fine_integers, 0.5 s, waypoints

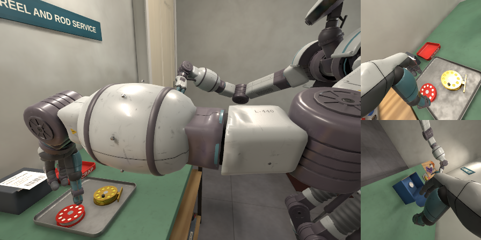R 801 -206 1019, 33 22 -92, -25 96 13, 69, tips 21 13 153, 30 103 154, 6 103 155. L 911 516 908, 0 0 -100, -91 42 -1, 86, tips 22 -5 153, 30 -111 155, 6 -111 155. Base. Camera 518 856 1211, 23 -94 -27, -97 -23 -1
80059,-20562,101899,-3198,27474,2541,6935,2099,1305,15320,2984,10270,15448,564,10291,15459,91070,51642,90823,-16847,26485,-77,8598,2168,-473,15338,2964,-11117,15490,590,-11105,15472,0,0,0

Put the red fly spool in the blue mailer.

80047,-20576,101914,-3198,27471,2542,6966,2110,1366,15316,2974,10257,15448,570,10277,15446,90839,52299,84486,-16843,26484,-72,8611,2173,-462,15337,2961,-11072,15487,595,-11064,15475,-4,-6,0
